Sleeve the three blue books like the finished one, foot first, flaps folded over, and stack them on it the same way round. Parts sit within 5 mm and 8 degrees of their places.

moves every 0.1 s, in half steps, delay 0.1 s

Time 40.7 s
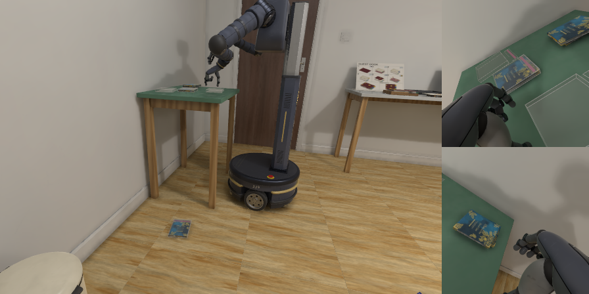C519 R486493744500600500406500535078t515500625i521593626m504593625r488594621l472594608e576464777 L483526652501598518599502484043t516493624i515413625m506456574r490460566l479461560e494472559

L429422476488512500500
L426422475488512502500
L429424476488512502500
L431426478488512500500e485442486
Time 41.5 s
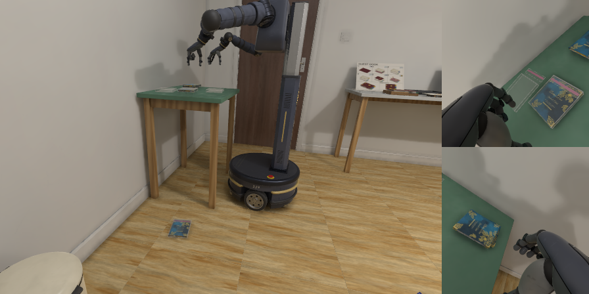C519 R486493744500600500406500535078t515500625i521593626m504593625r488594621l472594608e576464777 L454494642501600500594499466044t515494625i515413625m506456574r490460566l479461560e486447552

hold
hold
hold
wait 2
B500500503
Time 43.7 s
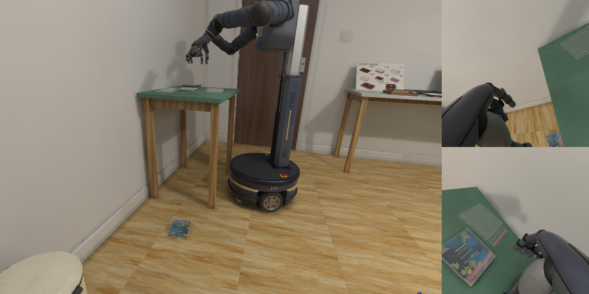C519 R451493683500600500401500486078t515500625i521593626m504593625r488594621l472594608e518464757 L471493577501600500599499515044t515494625i515413625m506456574r490460566l479461560e539446516

B500500580
B500500582
B501500583
B501500585
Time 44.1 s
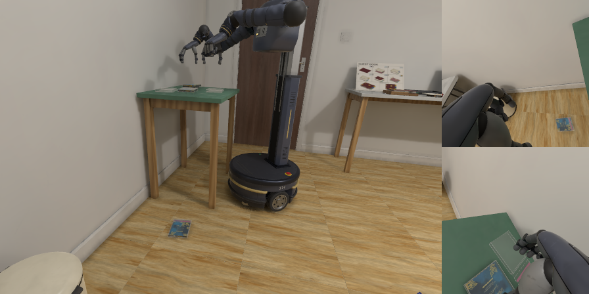C519 R446493649500600500407500462078t515500625i521593626m504593625r488594621l472594608e493464737 L491493551501600500592499538044t515494625i515413625m506456574r490460566l479461560e572446508

B500500586
B500500587
L502498500 B501500587
B501500586
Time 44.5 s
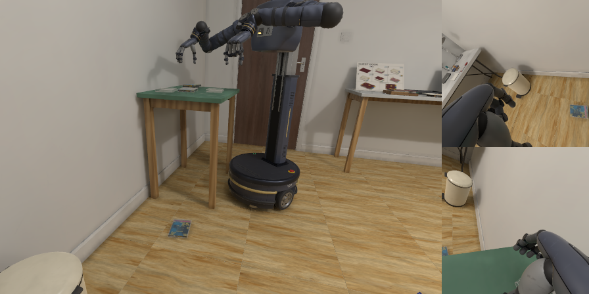C519 R450493612500600500420500440078t515500625i521593626m504593625r488594621l472594608e473464710 L518493529501600500580499561044t515494625i515413625m506456574r490460566l479461560e607446508

B500500586
R500500500 B500500585
B500500583
B501500581
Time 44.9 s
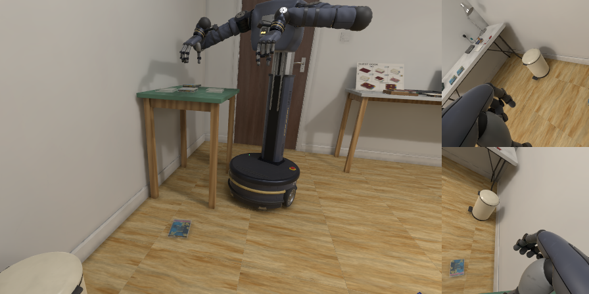C519 R463493578500600500438500421078t515500625i521593626m504593625r488594621l472594608e460464678 L550493515500600500561499579044t515494625i515413625m506456574r490460566l479461560e642446518

B501499580
B500499577
B500499574
B501499570
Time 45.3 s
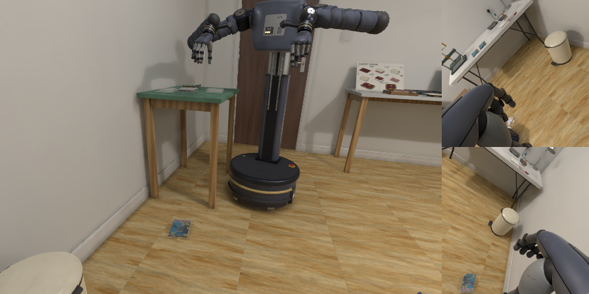C519 R482493550500600500458500409078t515500625i521593626m504593625r488594621l472594608e456464646 L582493510500600501541499591044t515494625i515413625m506456574r490460566l479461560e671446534

B501499567
R498500500 B500499564
L498500500 B500499560
B500499555
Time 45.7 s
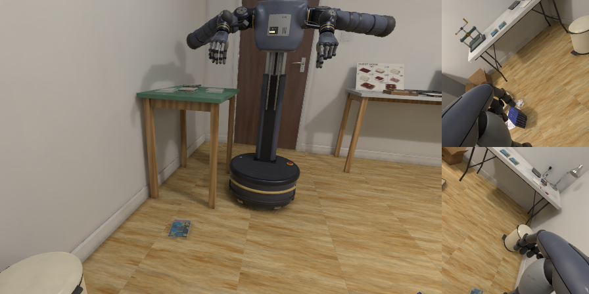C519 R503493531500600500477500403078t515500625i521593626m504593625r488594621l472594608e458464619 L609493511500600501522499598044t515494625i515413625m506456574r490460566l479461560e692446554

B501499550
B501499545
B501499540
R498500500 B500499535
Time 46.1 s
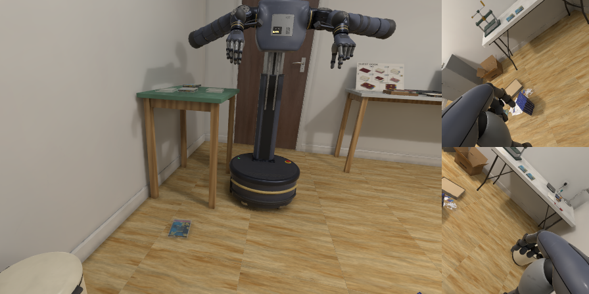C519 R521493520500600500492500400078t515500625i521593626m504593625r488594621l472594608e464464600 L628493516500600501508499600044t515494625i515413625m506456574r490460566l479461560e704446570

L498500500 B500499530
B500499524
B501499518
R496502501 L498500498 B501499513
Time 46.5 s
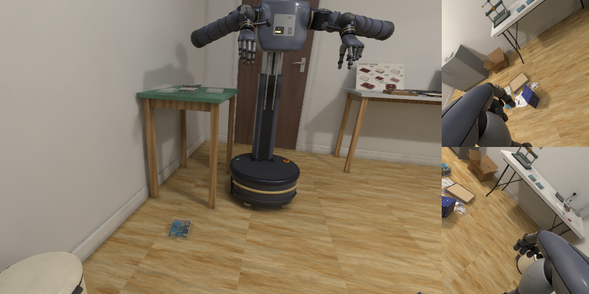C519 R532493515500600500500500400078t515500625i521593626m504593625r488594621l472594608e469464589 L639493520500600500499500600044t515494625i515413625m506456574r490460566l479461560e711446581

B500499508
hold
R500498502
hold
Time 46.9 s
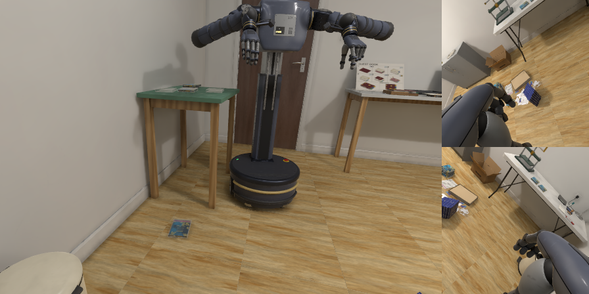C519 R534493514500600500502500400078t515500625i521593626m504593625r488594621l472594608e470464586 L641493521500600501497499600044t515494625i515413625m506456574r490460566l479461560e712447585

hold
hold
hold
hold
B501500500
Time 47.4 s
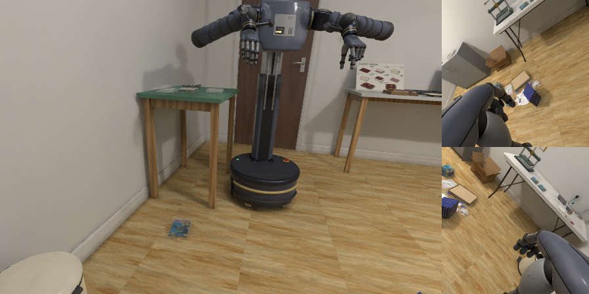C519 R534493514500600500502500400078t515500625i521593626m504593625r488594621l472594608e470464586 L641493521500600501497499600044t515494625i515413625m506456574r490460566l479461560e712447584

B504500499
B510500497
B516500496
B521500498
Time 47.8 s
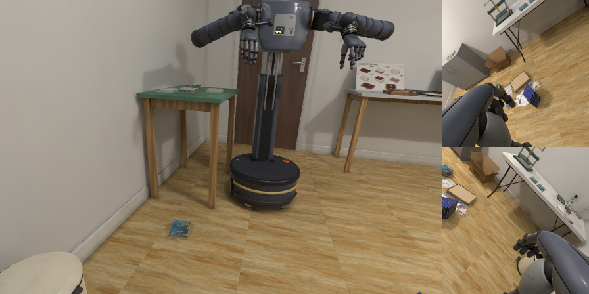C519 R532492513500600499501499400078t515500625i521593626m504593625r488594621l472594608e469464585 L640493518500600500499500600044t515494625i515413625m506456574r490460566l479461560e711447581

B526500498
B531500496
B536500495
B541501494
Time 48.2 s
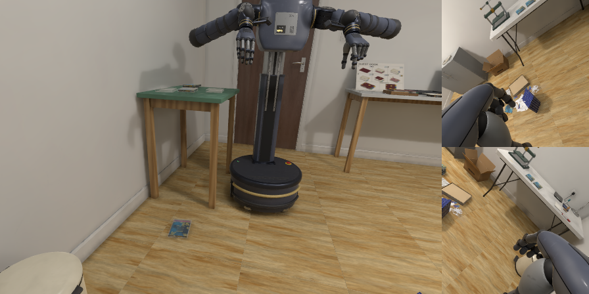C519 R528493504500600500498500400078t515500625i521593626m504593625r488594621l472594608e467464578 L636493506500600500502500600044t515494625i515413625m506456574r490460566l479461560e709447566

B546501492
B551501488
B554500484
B558500482
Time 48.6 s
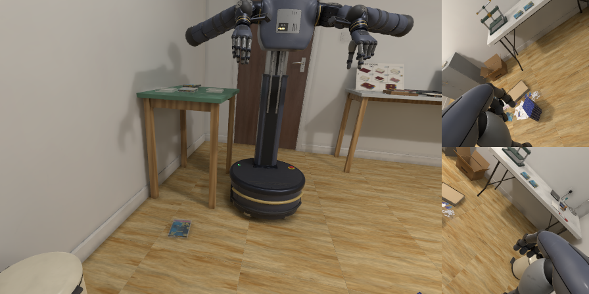C519 R522493486500600500494500400078t515500625i521593626m504593625r488594621l472594608e464464563 L630493484500600500505500600044t515494625i515413625m506456574r490460566l479461560e706447542

B561500481
B564500480
B567500477
B570500476
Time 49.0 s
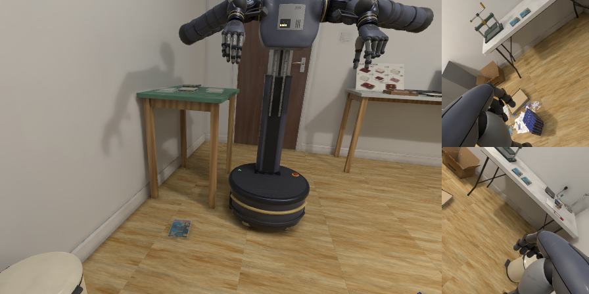C519 R513493464500600500488500401078t515500625i521593626m504593625r488594621l472594608e460464544 L620493456500600500511500599044t515494625i515413625m506456574r490460566l479461560e699447509

L498500498 B571499474
B572499472
B574499473
R498500502 B575499474
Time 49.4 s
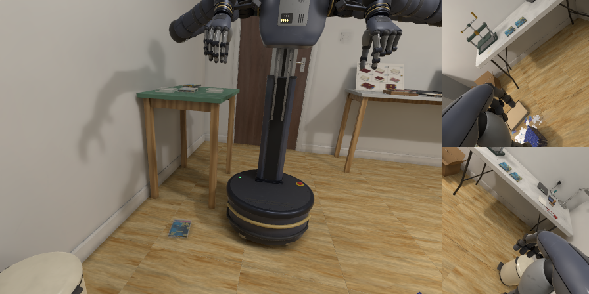C519 R499493439500600500481500402078t515500625i521593626m504593625r488594621l472594608e452464523 L606493423500600501519499598044t515494625i515413625m506456574r490460566l479461560e688447470

B574499473
B574499474
B574499474
B573498473
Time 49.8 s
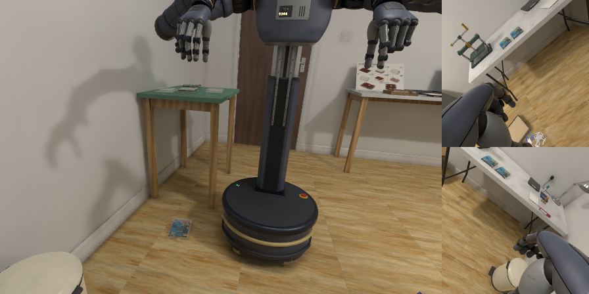C519 R483493414500600500474500404078t515500625i521593626m504593625r488594621l472594608e443464501 L589493390500600501526499597044t515494625i515413625m506456574r490460566l479461560e674447431

B571498474
B570499477
B567499478
B565499477
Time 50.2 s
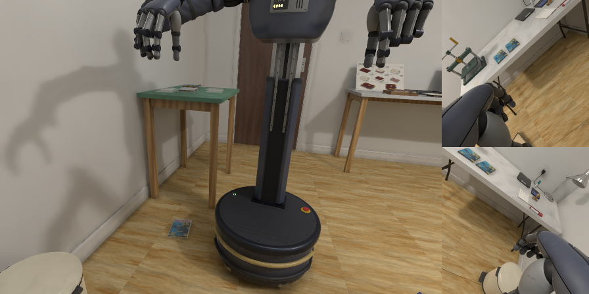C519 R466493391500600500467500406078t515500625i521593626m504593625r488594621l472594608e432464482 L569493359500600500533499594044t515494625i515413625m506456574r490460566l479461560e658447394

B562499478
B558499480
B554499480
R500498502 B551499483
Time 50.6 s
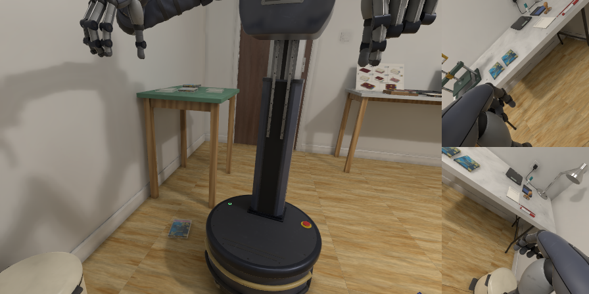C519 R449493373500600500460500408078t515500625i521593626m504593625r488594621l472594608e422464465 L550493334500600501539499592044t515494625i515413625m506456574r490460566l479461560e641447362

B547499484
R502498500 L502500502 B542499486
B537499488
B532499490
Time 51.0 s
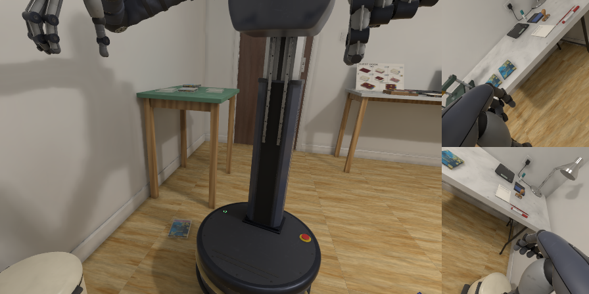C519 R436493359500600500456500410078t515500625i521593626m504593625r488594621l472594608e413464453 L534493316501600501544499590044t515494625i515413625m506456574r490460566l479461560e627447339

B527500492
B522500494
B516500495
B510500495
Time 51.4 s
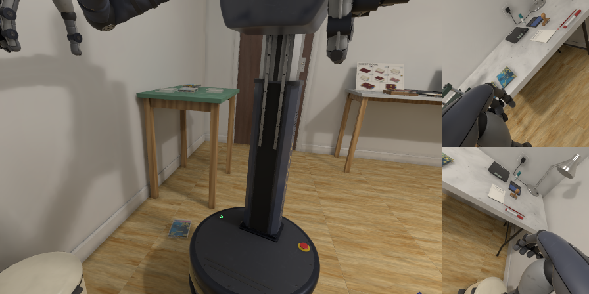C519 R428493351500600500454500411078t515500625i521593626m504593625r488594621l472594608e407464445 L526493305501600500546499589044t515494625i515413625m506456574r490460566l479461560e619447327

B505500498
B501500496
B500500491
B500500482
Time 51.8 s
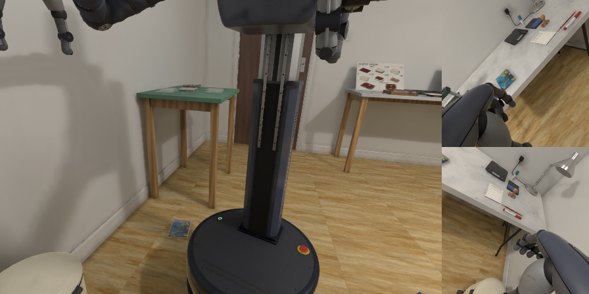C519 R426493350500600500453500412078t515500625i521593626m504593625r488594621l472594608e406464444 L523493303501600500547499588044t515494625i515413625m506456574r490460566l479461560e616447323

B500500473
R496502501 L496500501 B500500464
B500500456
R499500504 B500500449
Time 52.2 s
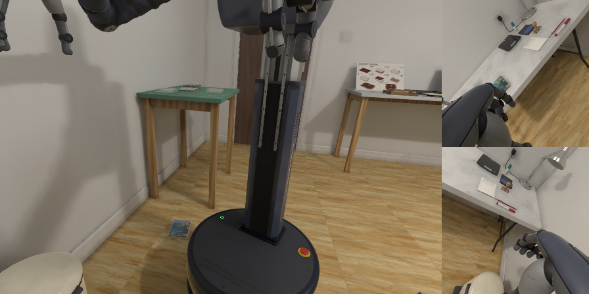C519 R420493359500600500446500416078t515500625i521593626m504593625r488594621l472594608e407464454 L513493304500600500554499584044t515494625i515413625m506456574r490460566l479461560e607447318

L498498500 B500500443
B500500437
L498500500 B500500432
B500500427
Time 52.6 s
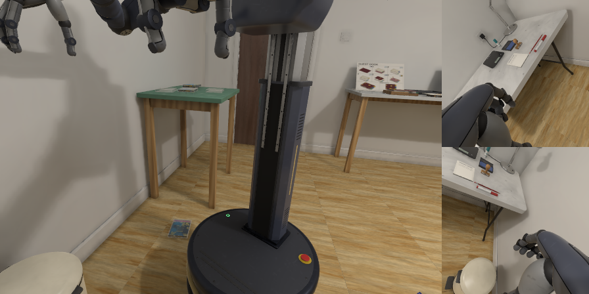C519 R407493384500600500431500428078t515500625i521593626m504593625r488594621l472594608e414464483 L487493312500600500569499572044t515494625i515413625m506456574r490460566l479461560e579447306

B500500423
R500500502 B500500420
B500500419
B500500418
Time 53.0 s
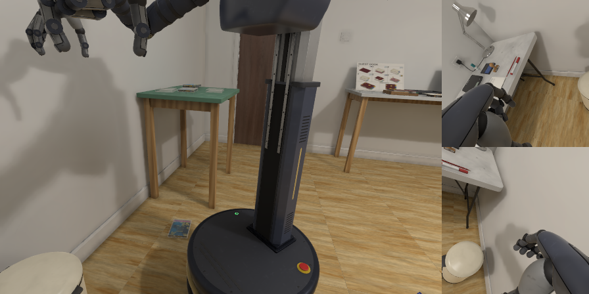C519 R398493412500600500418500443078t515500625i521593626m504593625r488594621l472594608e424464505 L463493325501600500582499557044t515494625i515413625m506456574r490460566l479461560e555447300

B500500417
B500500418
B500500420
B500500423
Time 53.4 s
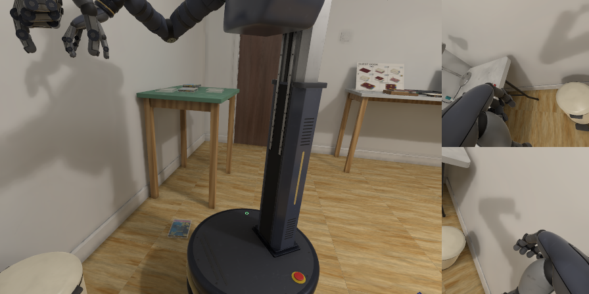C519 R396493447500600500406500465078t515500625i521593626m504593625r488594621l472594608e444464531 L437493347501600500594499535044t515494625i515413625m506456574r490460566l479461560e521447301

B500500426
B500499431
B500499436
B500499442
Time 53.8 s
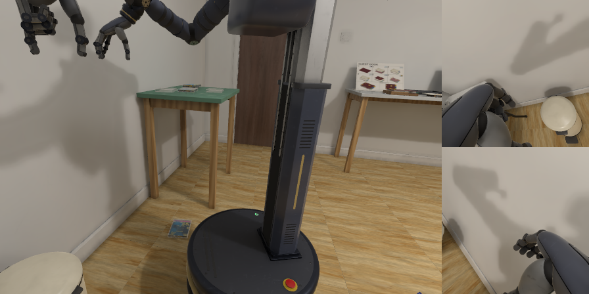C519 R402493478500600499401500487078t515500625i521593626m504593625r488594621l472594608e467464549 L420493372501600500599499513044t515494625i515413625m506456574r490460566l479461560e491447308

B500499449
R500498498 B500499457
L502500498 B500499464
B500499472
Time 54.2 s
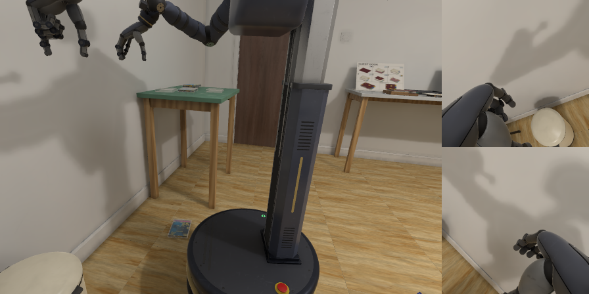C519 R410493499500600499400500503078t515500625i521593626m504593625r488594621l472594608e486464559 L411493391501600500600499498044t515494625i515413625m506456574r490460566l479461560e471447317

R500500498 B500499481
B500499490
L501500496
hold
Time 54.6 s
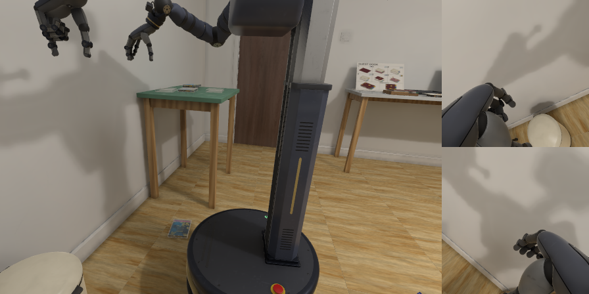C519 R414493507500600500400500509078t515500625i521593626m504593625r488594621l472594608e493464562 L408493399501600500600499491044t515494625i515413625m506456574r490460566l479461560e463447321

R500498498
hold
R500500500
hold
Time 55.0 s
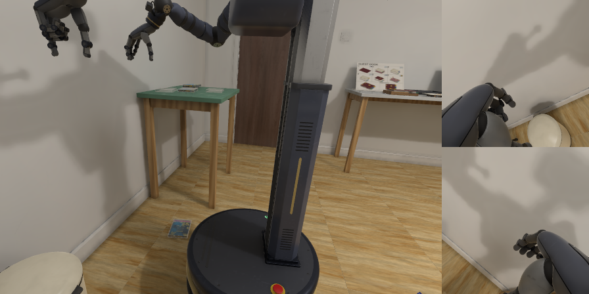C519 R414493507500600500400500509078t515500625i521593626m504593625r488594621l472594608e493464562 L409493399500600500600499491044t515494625i515413625m506456574r490460566l479461560e464447321

hold
R505514503t500495500i500506500m500505500r500505500l500505498 L499500504 B500500500
R512532508498498500500 L498498511500502500500
R519558515496496501500 L497496519500504500500
R524578520494496501500 L496494525500504500500
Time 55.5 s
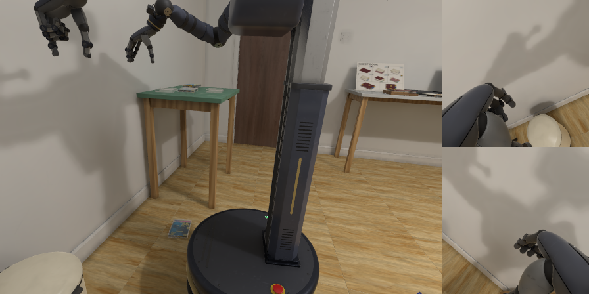C519 R415496507500600499400500509086t515496625i521598626m504597625r488598622l472597606e495465563 L408493400501600500600499491044t515494625i515413625m506456574r490460566l479461560e463447322

R531592523494496501500 L495494527500504500500
R531596525494494501500 L495496529500506500500
R531598525494494501500 L495496529500506500500
R533598523494494501500 L495494529500506500500
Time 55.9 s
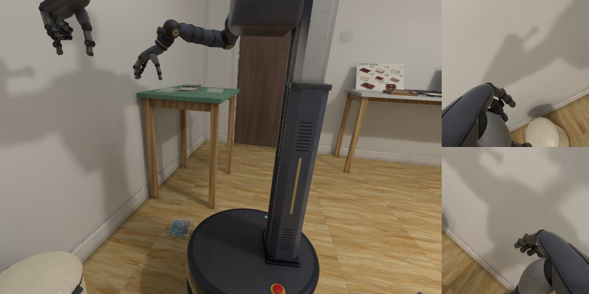C519 R421515512499600495400500505088t515495625i521599626m504598625r488599621l472599605e507466566 L407492405501600500599499487044t515494625i515413625m506456574r490460566l479461560e459448326

R533598523494494501500 L493494530500506500500
R531598525492496501500 L493496530500506500500
R531598525492496501500 L495496529500504502500
R533598523494494501500e520512496 L495496529500504502500
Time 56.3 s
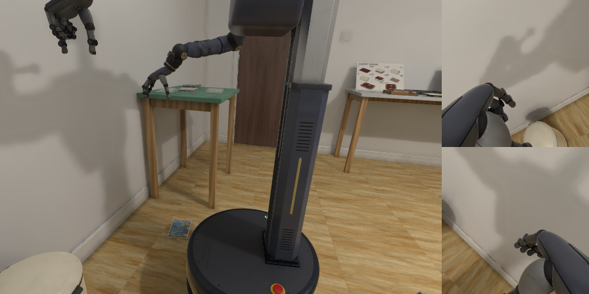C519 R428536517499599490400499501088t515495625i521599626m504598625r488599621l472599605e516468567 L406491412501600500598499483044t515494625i515413625m506456574r490460566l479461560e455449331

R533598523494494501500 L495496529500506500500
R531598525494496501500 L495496527500506500500
R531598523494496501500 L495494529502506500500
R531596523494494501500 L495494529500506500500e484494521
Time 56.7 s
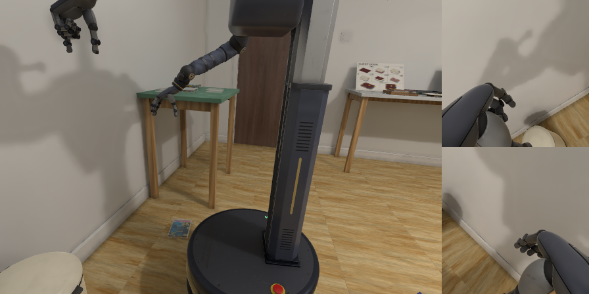C519 R435558522499599485400498497088t515495625i521599626m504598625r488599621l472599605e520472565 L405490418500600500598500479044t515494625i515413625m506456574r490460566l479461560e451449335

R531596523494494501500 L493494530500506500500e484494521
R531598525494494501500 L493494530500504500500e484498523
R531598523494496501500 L495496529500504500500e486500521
R531596523494496501500 L495494529500506502500
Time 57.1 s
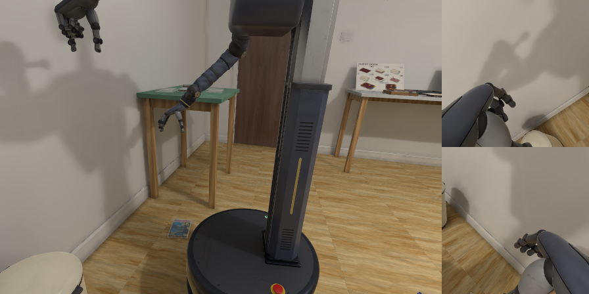C519 R442582527499598480400498492088t515495625i521599626m504598625r488599621l472599605e518480559 L404489426500600500597499475044t515494625i515413625m506456574r490460566l479461560e447449342

R531594523494494501500 L495494527500506502500
R526584522496496501500 L494496525500504500500
R519564517498498500500 L495498519500504500500
R514542512498498500500 L498498513
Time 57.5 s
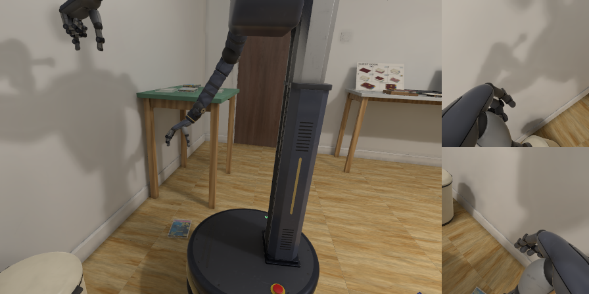C519 R449601531500597476401497488088t515495625i521599626m504598625r488599621l472599605e510487550 L402488431500600499596500471044t515494625i515413625m506456574r490460566l479461560e445449346

R505520507
hold
L500500500
hold
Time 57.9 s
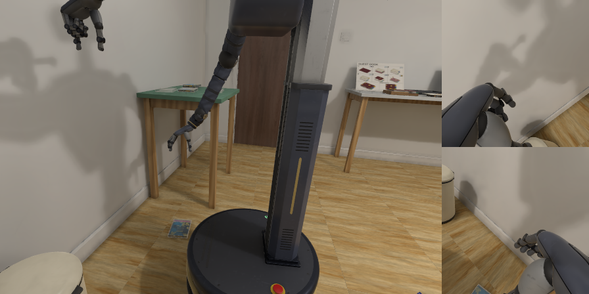C519 R450605533499597475401496488088t515495625i521599626m504598625r488599621l472599605e508489548 L402488432500600500595500470044t515494625i515413625m506456574r490460566l479461560e444449346

hold
R502504500 L500502500
R502510500e498508500 L500508500e500508498
R500516498e498516502 L500516500e500516498
R498522500e501522504 L500524500e500522498
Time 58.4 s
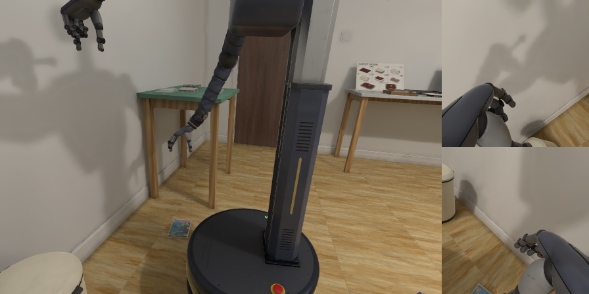C519 R450606532499597475401496488088t515495625i521599626m504598625r488599621l472599605e508490548 L402488433500600500595500470044t515494625i515413625m506456574r490460566l479461560e444449346

R500528500e502528502 L500528500e500528498
R500534500e502534502 L500534500e500536500
R500540500e500540500 L502540500e500542500
R500546500e497546496 L500546500e502546500
